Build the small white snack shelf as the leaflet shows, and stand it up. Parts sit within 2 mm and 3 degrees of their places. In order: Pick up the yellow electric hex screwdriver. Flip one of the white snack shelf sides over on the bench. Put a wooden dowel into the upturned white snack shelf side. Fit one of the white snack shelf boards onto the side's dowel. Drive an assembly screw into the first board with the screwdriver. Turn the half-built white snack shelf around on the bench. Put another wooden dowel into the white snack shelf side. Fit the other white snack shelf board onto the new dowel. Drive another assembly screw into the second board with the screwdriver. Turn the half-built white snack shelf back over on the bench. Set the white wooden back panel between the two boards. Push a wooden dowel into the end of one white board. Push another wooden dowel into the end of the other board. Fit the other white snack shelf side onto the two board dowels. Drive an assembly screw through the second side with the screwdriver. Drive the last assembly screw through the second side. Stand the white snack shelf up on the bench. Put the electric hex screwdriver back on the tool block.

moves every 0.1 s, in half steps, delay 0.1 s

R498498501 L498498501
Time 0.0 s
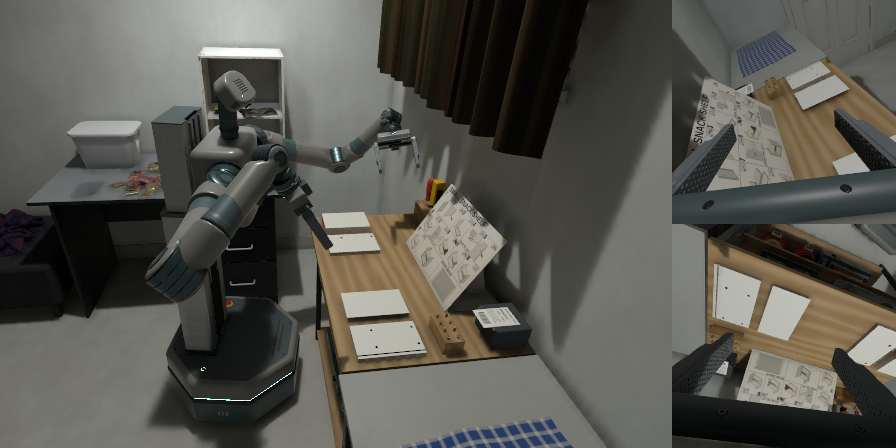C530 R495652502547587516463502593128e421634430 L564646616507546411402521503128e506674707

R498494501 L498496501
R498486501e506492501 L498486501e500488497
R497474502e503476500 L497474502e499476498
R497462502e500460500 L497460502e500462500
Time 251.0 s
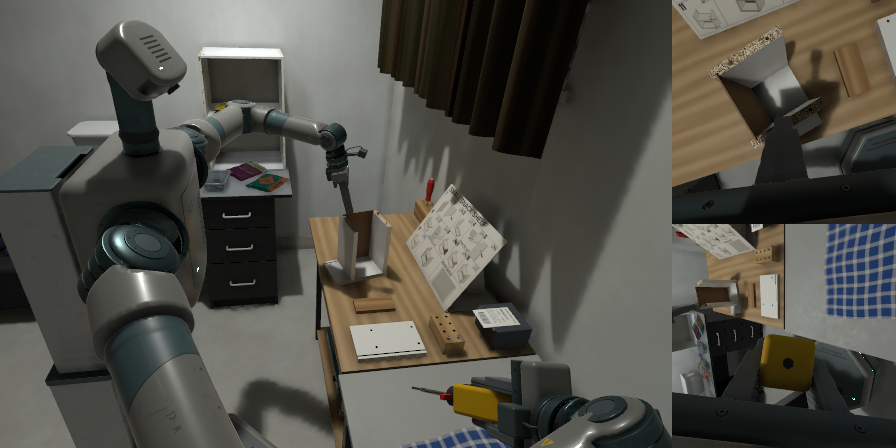C530 R559631355488569571497571430042e489614287 L521666558529596501489504401000e427600597

L571534396507554475500e565530484
L571542399507552475500e568528482
L569550403507550475500e569538476
L568554406507548475500e566546473
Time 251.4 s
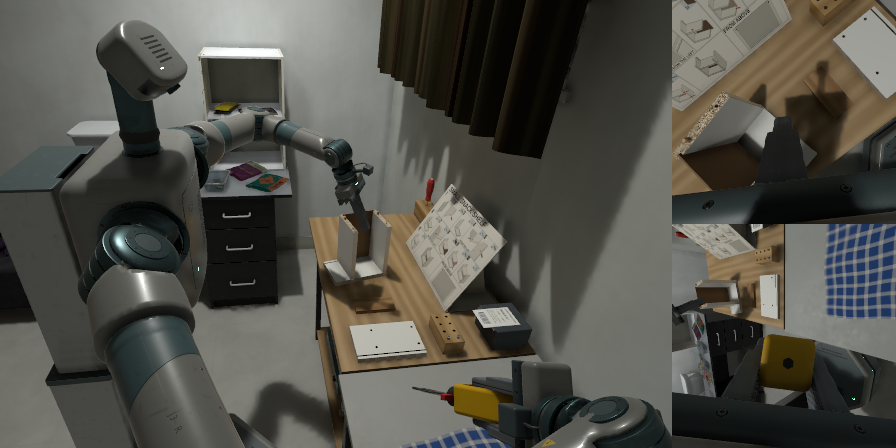C530 R559631355488569571497571430042e489614287 L532671542540591494462511408000e436604595

L568560408507546478500e567548470
L566564410507544478500e566552466
L564568411507544478500e567550463
L564568413507544478500e564550460
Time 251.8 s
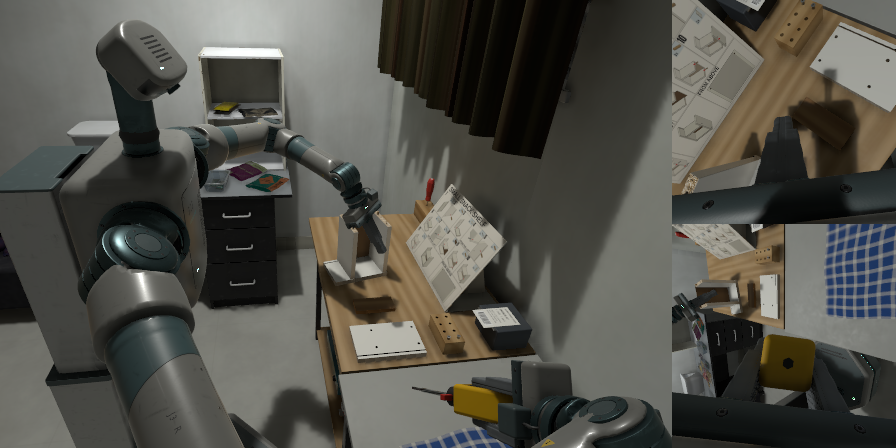C530 R559631355488569571497571430042e489614287 L545682525549586485439522424000e448612590

L563570416507544478500
L563570416507544478500
L562570415508542480500
L564568413508542480500
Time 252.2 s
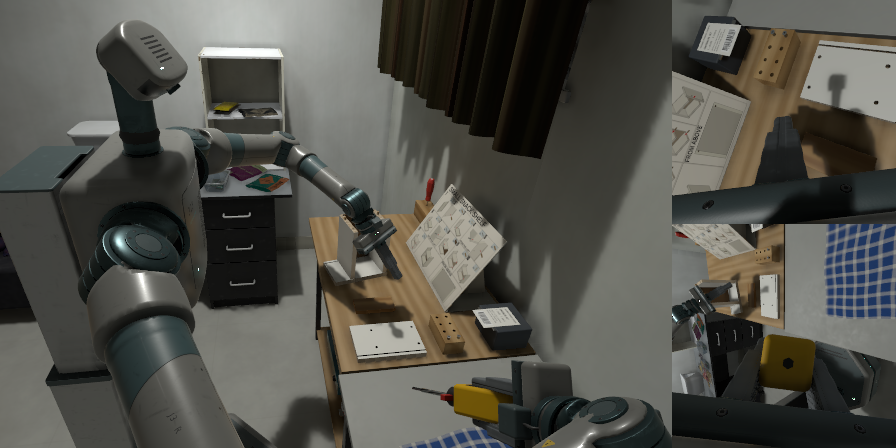C530 R559631354488569571497571430042e489614287 L557695509554580475424534444000e459621582

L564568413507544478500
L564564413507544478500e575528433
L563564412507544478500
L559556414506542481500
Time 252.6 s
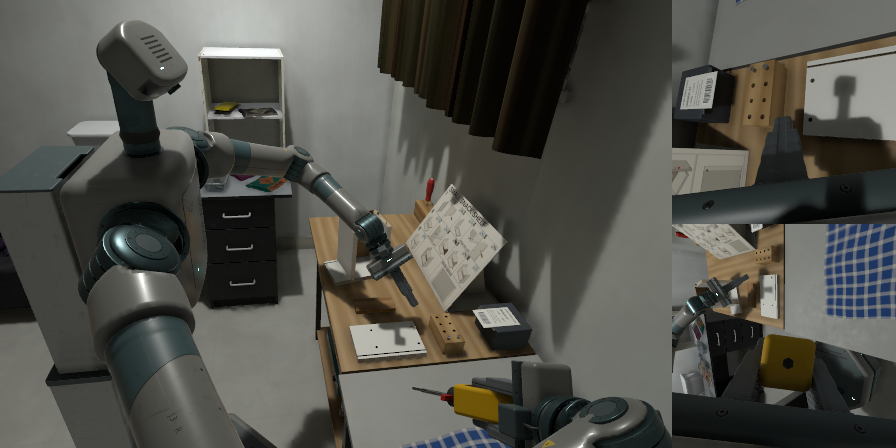C530 R559631354488569571497571430042e489614286 L569707493555575463417546468000e471628571

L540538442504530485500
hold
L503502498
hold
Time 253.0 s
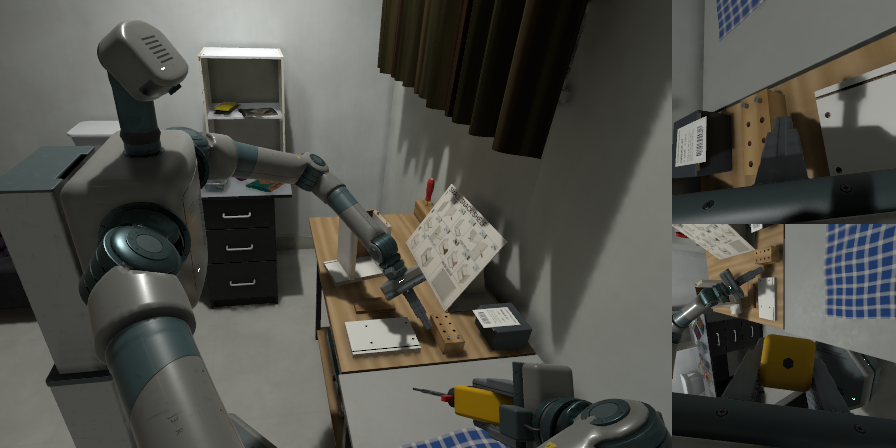C530 R559632354488569571497571430042e489614286 L577715481554571454417554486000e482629561

hold
L486496522
L475494544500498500500
L466492563
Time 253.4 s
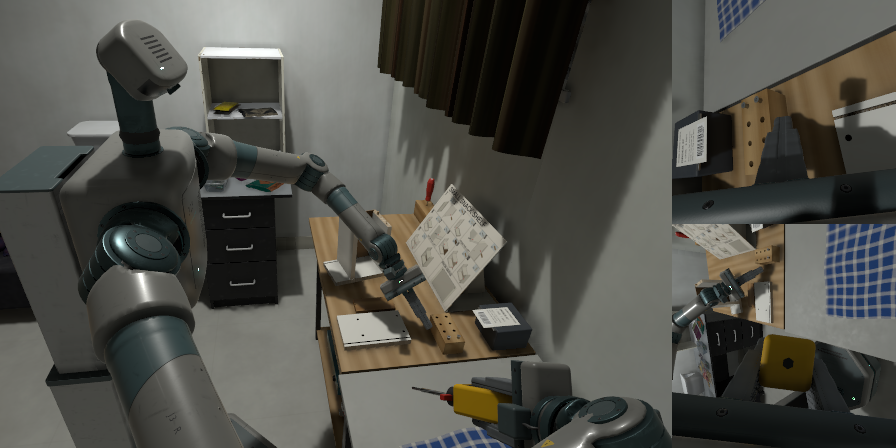C530 R559631354488569571497571430042e489614286 L577715482554570454417554486000e481629562

L465492561500498500500
L474494543
hold
L495500503
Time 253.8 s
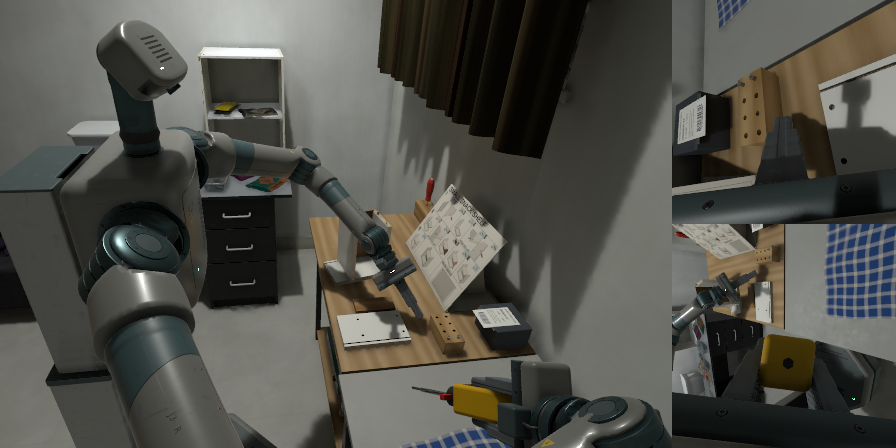C530 R559631355488569571497571430042e489614286 L572714492555570455417555485000e475627569

hold
L498498501
L497502502500498500500
L493526505
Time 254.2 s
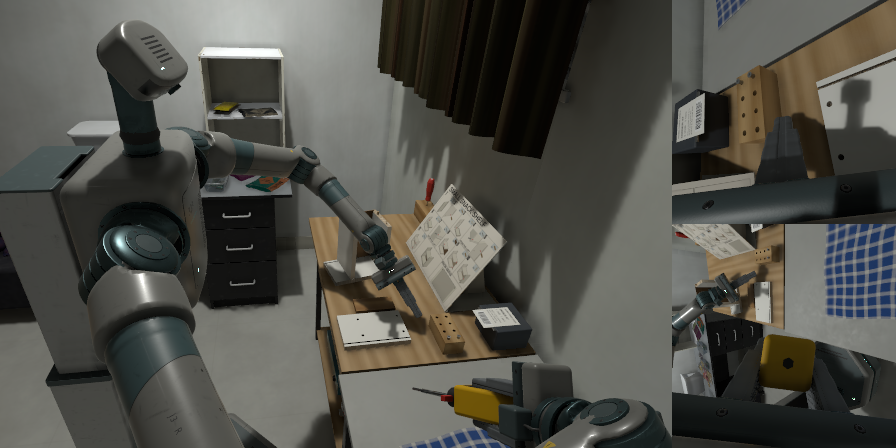C530 R559631354488569571497571430042e489614286 L571714492554571455417554485000e475627569

L489550505498498501500
L481550504
L468534500
L454514493
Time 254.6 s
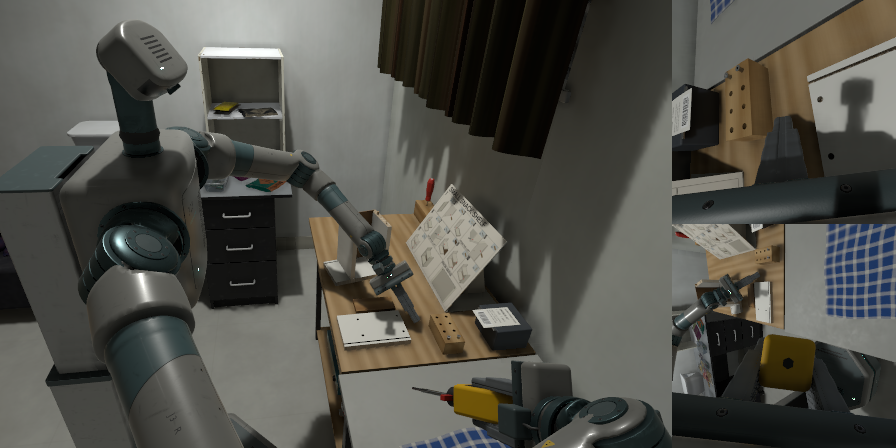C530 R559631354488569571497571430042e489614286 L569722493554571455417554484000e473632568

L441504490e461524518
L430498488
L425498487
L420500488
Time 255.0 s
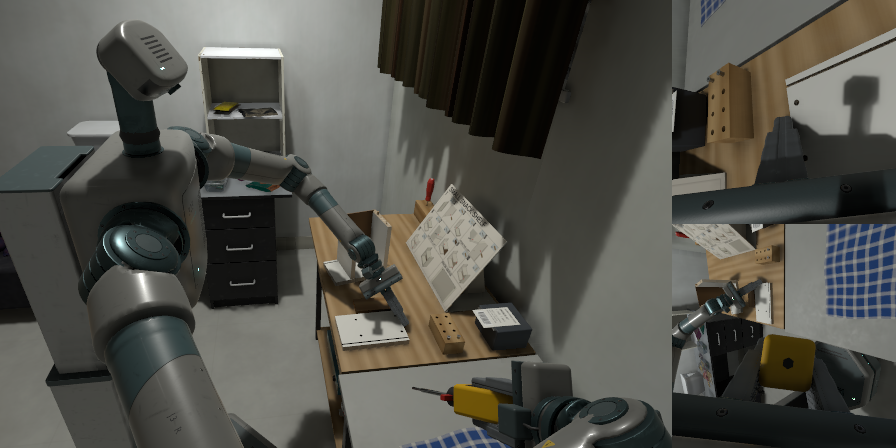C530 R559631354488569571497571430042e489614286 L561723492555571455417554484000e466636571

L420500488
L434502490
L453502492
L473502497
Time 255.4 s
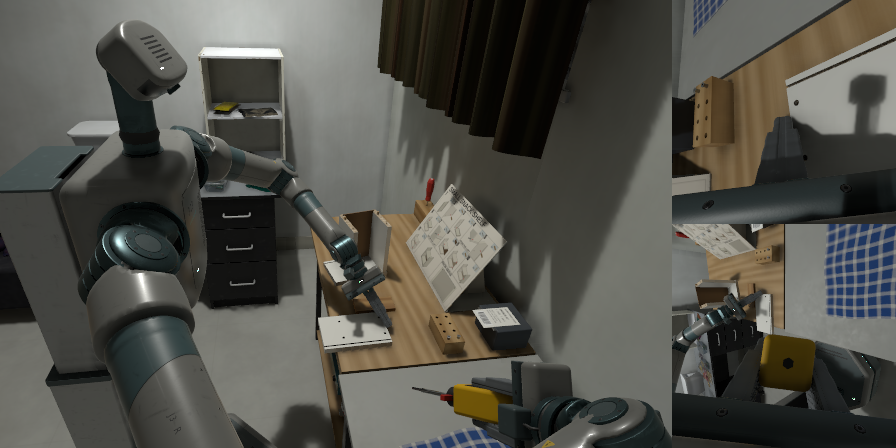C530 R559631354488569571497571430042e489614286 L548723489555570455417554484000e456641575

L489500498
L510496503
L526486506
L528452505e531460505
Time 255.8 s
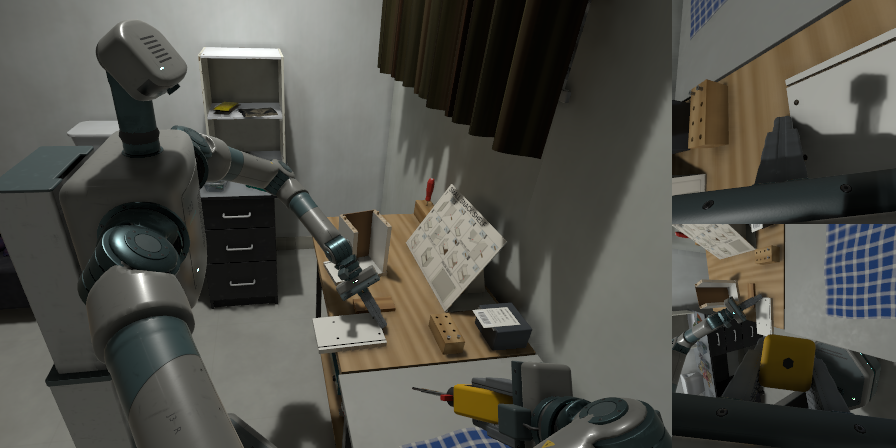C530 R559631354488569571497571430042e489614287 L545723489555571455417554484000e454642576

L517424503
L503434500
L498464501
hold
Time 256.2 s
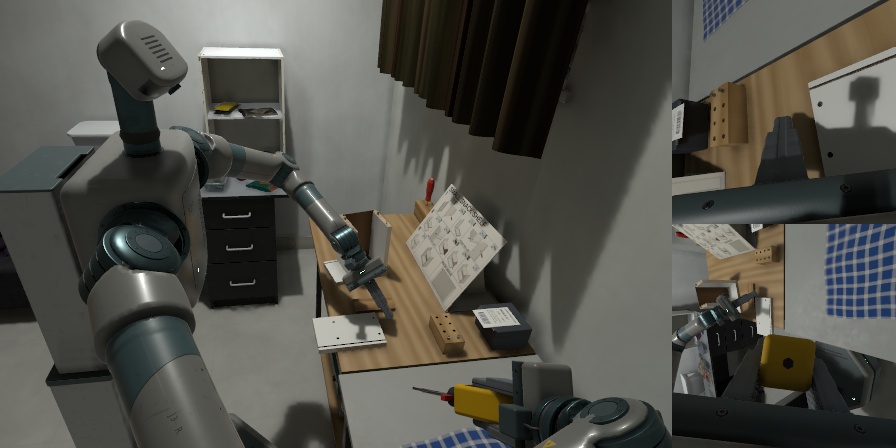C530 R559631354488569571497571430042e489614287 L549713489555571455417554484000e457635577

L498496501
hold
L494496499496498501540
L474486491475488503500
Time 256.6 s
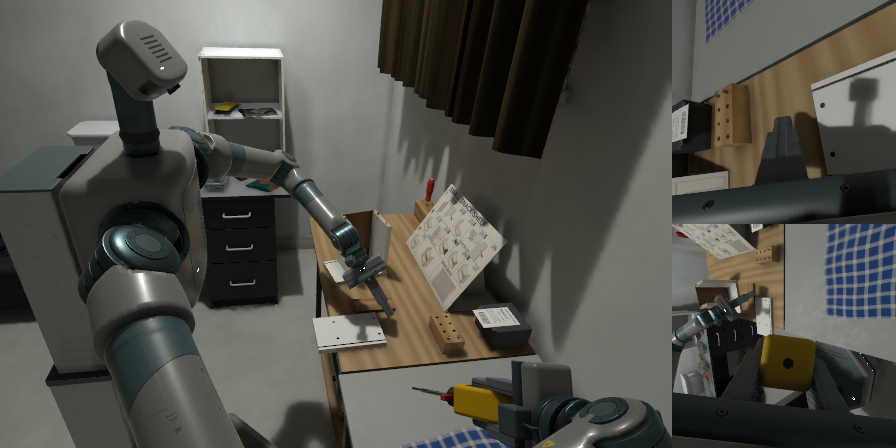C530 R559631354488569571497571430042e489614287 L549712490554571455417554484000e457634578

L453476482452474505500
L441470478440468505500
L439470479437466505500e393564507
L443470481439468504500
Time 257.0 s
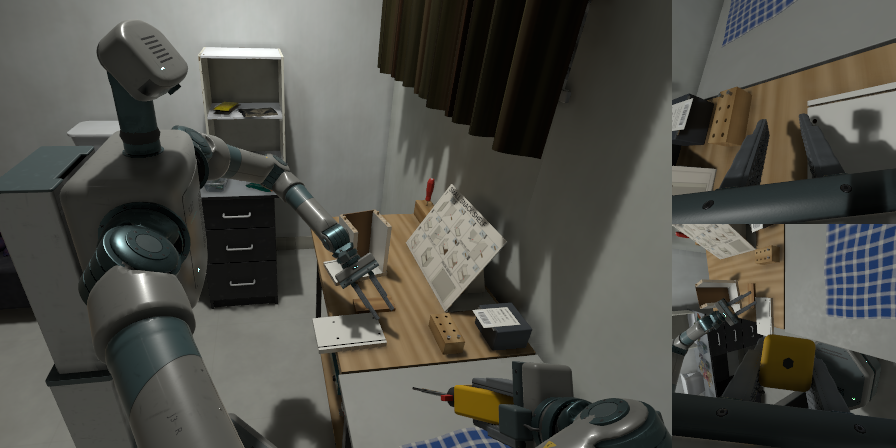C530 R559631354488569571497571430042e489614286 L543709487559561447419545463040e446640580

L447474481442470504500
L450476484445472505500
L451476486446472504500
L450478488446472504500
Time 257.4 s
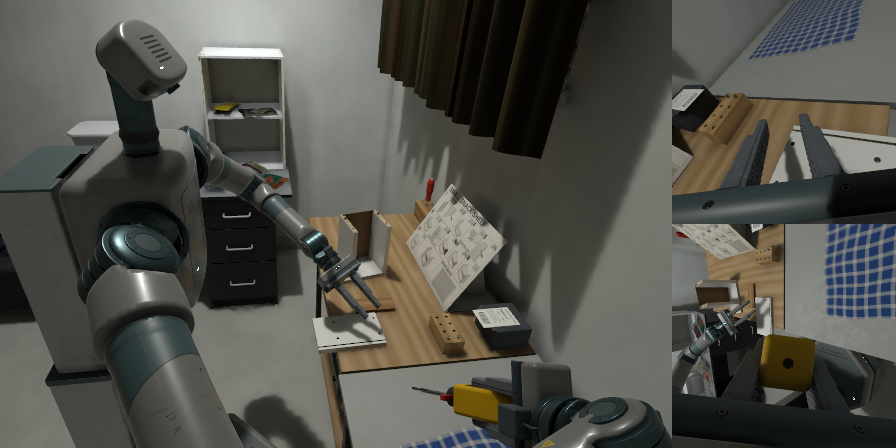C530 R559631354488569571497571430042e489614287 L534704483568543440428524435040e427652578

L449480487443470503500
L446482486441468503500
L442484487437466505500
L438486488433462506500
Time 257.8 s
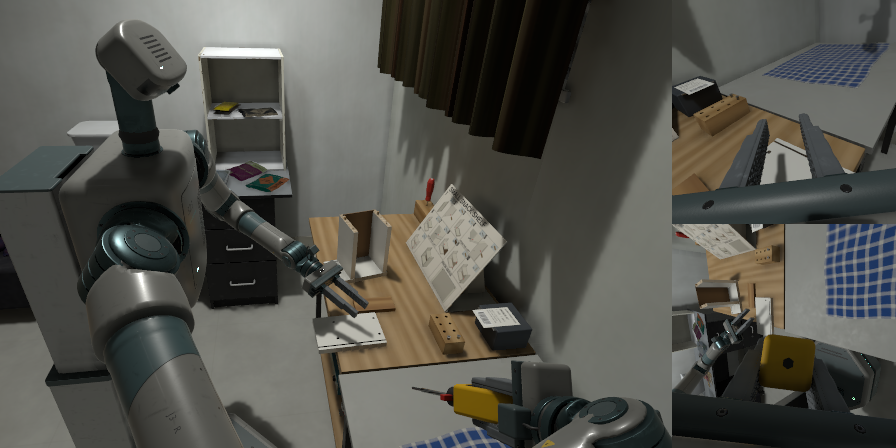C530 R559631354488569571497571430042e489614287 L525701480577525441440496420040e404667568

L434490490430462505500
L434496493429460506500e367552364
L435502494429460506500e383536372
L435510494429460506500
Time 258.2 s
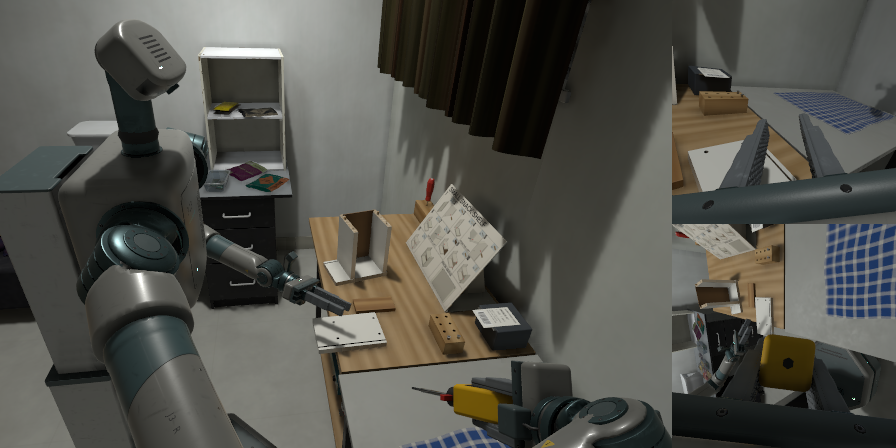C530 R559631354488569571497571430042e489614287 L512699478590504456463454419040e373681540

L433516496429460506500
L432524494429460506500
L431532492429460506500
L429542493429462506500e442498397
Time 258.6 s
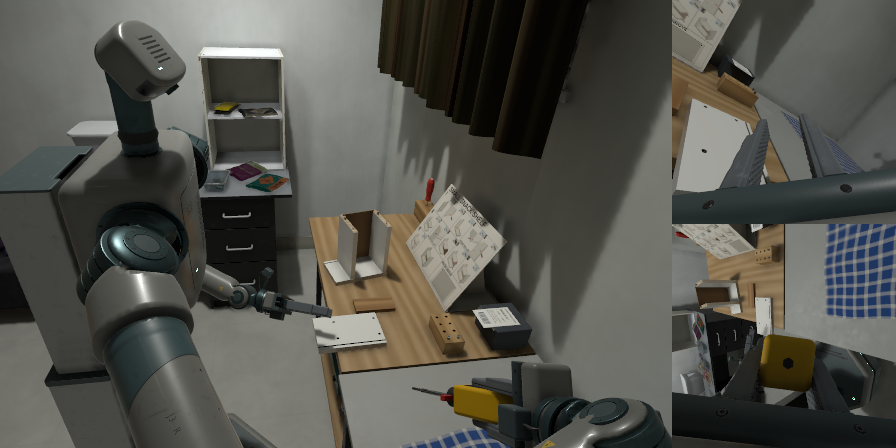C530 R559631354488569571497571430042e489614287 L502701477597494478481424437040e362682526

L429550493429462506500e451496402
L429560493429462506500e462496407
L435572494431464507500e475498415
L462582498447472505500
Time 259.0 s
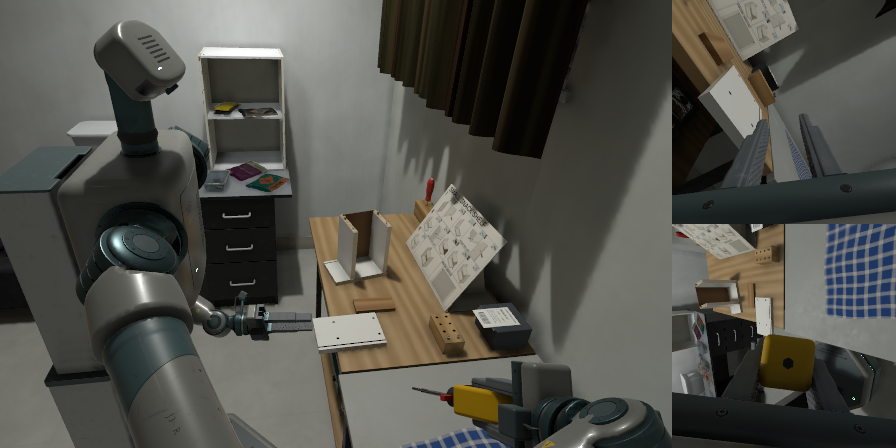C530 R559631354488569571497571430042e489614287 L490710476600494504496404474040e352681508

L490584502466482504500
L505560504484490502500
L505530504
hold
